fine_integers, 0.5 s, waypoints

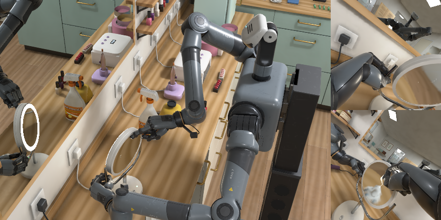R 446 194 271, 50 25 -83, 74 37 56, 0, tips 35 78 94, 30 110 121, 6 40 65, -13 37 59. L 553 348 182, 15 -95 -28, -99 -15 -2, 0, tips 17 -38 123, 24 -52 124, 6 -55 124, -13 -53 120. Camera 38 1379 1423, 21 -75 -62, -95 -30 3
44618,19354,27137,14315,23322,7176,0,3544,7758,9438,2954,11021,12060,560,4008,6458,-1301,3750,5944,55255,34807,18228,15389,-13382,11746,0,1664,-3789,12292,2394,-5196,12355,560,-5520,12415,-1310,-5277,12024

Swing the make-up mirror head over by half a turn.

44997,19405,27087,14322,23314,7185,14,3504,7764,9403,2936,11141,12012,560,4010,6450,-1299,3752,5936,55275,34916,18166,15391,-13281,11707,0,2364,-7591,10191,2245,-3349,11403,560,-4120,11615,-1210,-4578,11624
